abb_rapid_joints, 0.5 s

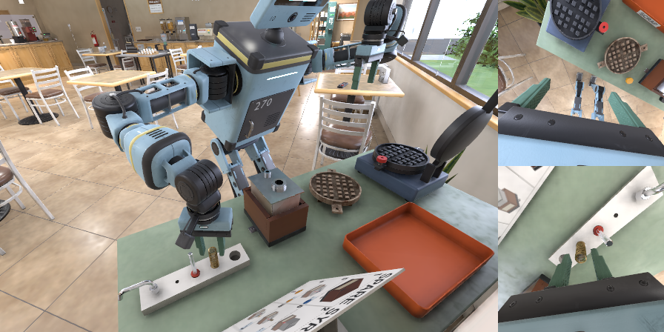R joints 101 84 -88 97 -94 77 -122, 424 -536 86, 0 0 -100, -70 -71 0, 38. L joints 125 38 -66 115 110 -113 83, 399 166 358, 0 1 -100, 0 -100 -1, 110. Torso joints 410. Base. Camera 759 -692 555, -64 54 -54, 66 75 -3
T_ROB_R: MoveAbsJ [100.8,83.8,-87.9,97.4,-93.5,76.9,-121.6], vmax, fine, tool0;
T_ROB_R: g_MoveTo 37.7;
T_ROB_L: MoveAbsJ [125.5,38.5,-66.3,115.4,110.3,-113.2,82.6], vmax, fine, tool0;
T_ROB_L: g_MoveTo 110.0;
Set_torso [409.6];
Set_base [0.0,0.0,0.0];

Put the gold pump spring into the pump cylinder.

T_ROB_R: g_MoveTo 0.0;
